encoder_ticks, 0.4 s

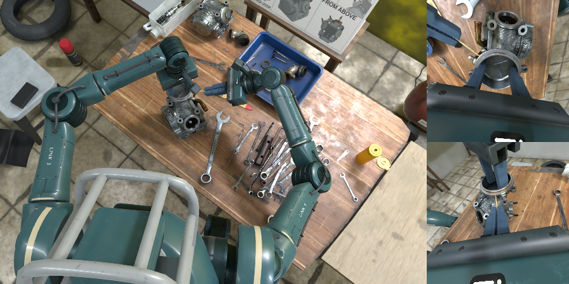R joints 60 30 -51 71 114 -74 111, 547 -61 167, -7 88 -47, 100 8 1, 1. L joints 92 10 -90 66 91 -92 88, 545 32 162, 0 1 -100, -54 84 1, 47. Torso joints 254. Base. Camera 76 -118 1098, 31 2 -95, 12 -99 2
2727,2394,1464,2860,3349,1202,3314,1,3099,2167,1024,2799,3088,1004,3052,47,254,0,0,2048

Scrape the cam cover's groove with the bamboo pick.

2726,2391,1463,2861,3346,1206,3315,0,3099,2167,1025,2799,3089,1004,3052,50,254,0,0,2048
